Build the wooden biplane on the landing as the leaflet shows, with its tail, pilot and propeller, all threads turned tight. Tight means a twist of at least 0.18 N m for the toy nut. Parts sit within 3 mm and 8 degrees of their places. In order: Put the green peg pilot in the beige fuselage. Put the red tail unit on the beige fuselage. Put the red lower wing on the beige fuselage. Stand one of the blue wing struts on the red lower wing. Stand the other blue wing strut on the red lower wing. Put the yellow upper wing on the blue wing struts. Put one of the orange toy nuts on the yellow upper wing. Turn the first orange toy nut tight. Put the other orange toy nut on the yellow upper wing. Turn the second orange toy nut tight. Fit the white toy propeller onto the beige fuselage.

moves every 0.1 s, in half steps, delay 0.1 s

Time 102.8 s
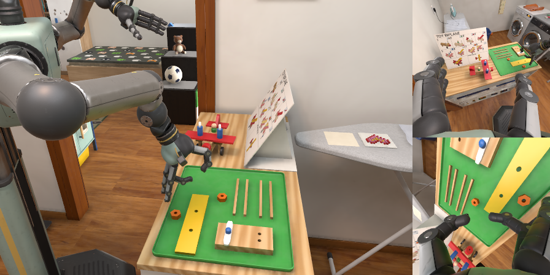C528 R490629439543590504415543470030t500472629i523602629m500520631r477603629e437544369 L446549566578548460452506413126t500576645i523426647m500426647r477426647e345556636

R492534447509538536500t500505500
R493540454507536537500t500504500
R494542467504532537500t500500499m500497499
R497540479503530533500t500503498i500496503m500492497r500496503
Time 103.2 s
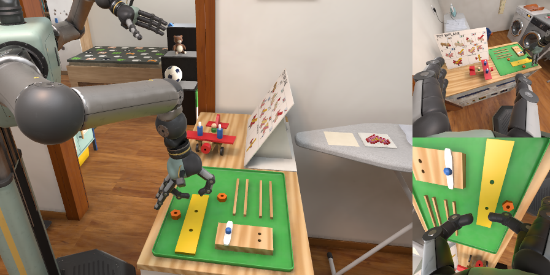C528 R489638428518598501402518498024t500477629i523602629m500519631r477603629e436546368 L446549566578548460452506413126t500576645i523426647m500426647r477426647e345556636

R499534487502524526500t500502500i500501500m500500499r500501500e532496528
R499524493501516518500i500501499m500502501r500501499
R499512499500508508500
R497502500500502503500m500502501
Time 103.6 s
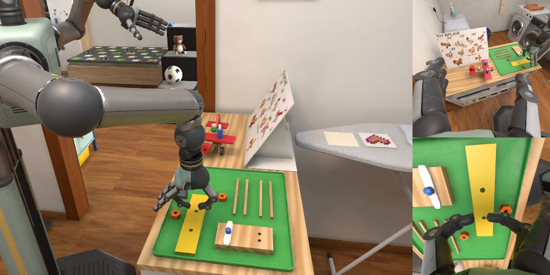C528 R488645425500600501401500515021t500479629i523602629m500518630r477602629e442546373 L446550566578548460452506413126t500576645i523426647m500426647r477426647e345556636

R497498500
hold
hold
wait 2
R499500501
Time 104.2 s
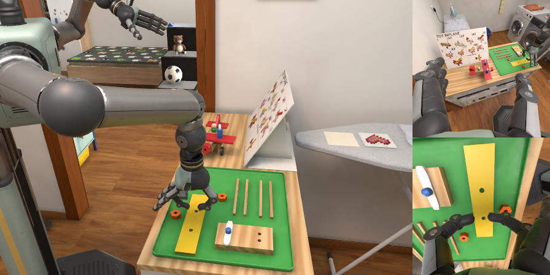C528 R488645425500600501401500515022t500479629i523602629m500519631r477603629e442546374 L446549566578548460452506413126t500576645i523426647m500426647r477426647e345556636

hold
hold
hold
R496516504497502500500
R491536508
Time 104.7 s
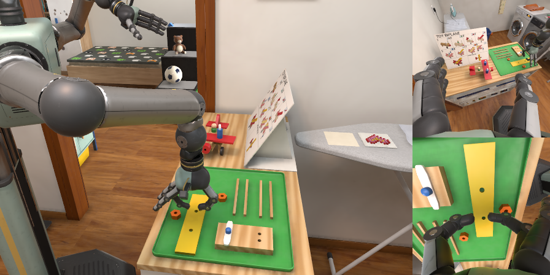C528 R488645425500600501401500515022t500479629i523602629m500519631r477603629e443546374 L446549566578548460452506413126t500576645i523426647m500426647r477426647e345556636

R490546510497500500500
R493544510497500500500
R494538505
R496528501
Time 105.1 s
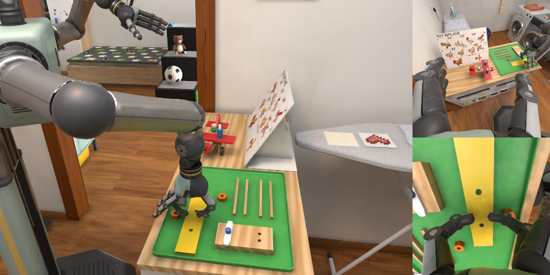C528 R487654427500600498401500515022t500479629i523602629m500519631r477603629e446549377 L446549566578548460452506413126t500576645i523426647m500426647r477426647e345556636

R499512499
R499502499
hold
hold
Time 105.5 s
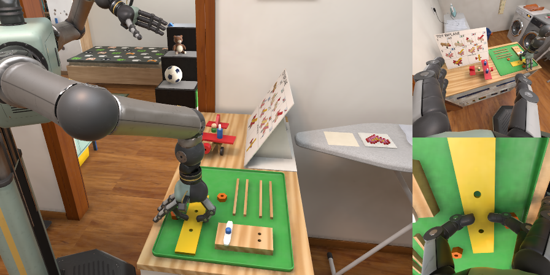C528 R487658427500600498401500516021t500480629i523602629m500519630r477603629e447550378 L445549566578548460452506413126t500576645i523426647m500426647r477426647e345556636

Rt500499501m500501501
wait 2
R499500499
R496500498
R492500500
R484500501t500499501
R482500501
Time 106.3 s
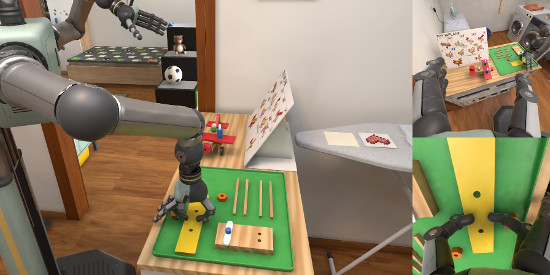C528 R486658428500600498401500516022t500479629i523602629m500519630r477603629e447550378 L446550566578548460452506413126t500576645i523426647m500426647r477426647e345556636

R483500499
R489500500
Rm500501501
hold
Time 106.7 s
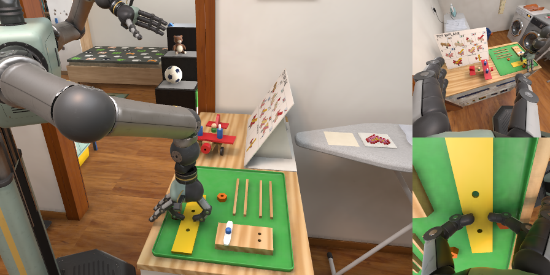C528 R484658428500600498401500516022t500479629i523602629m500519631r477603629e446550377 L446549566578548460452506413126t500576645i523426647m500426647r477426647e345556636

hold
R492482500t500496501m500505501
R487462498501500501500t500491501m500510501
R485450495503500503500t500490500m500511500
R486450491504500504500t500489500m500510500
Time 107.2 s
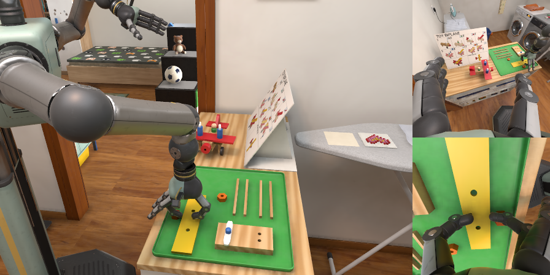C528 R483654428500600498401500516029t500476630i523602629m500523632r477603629e444549375 L446550566578548460452506413126t500576645i523426647m500426647r477426647e345556636

R502464487t500489505m500510505
R516482488501500504500t500490507m500508507
R514492495
Rm500502503
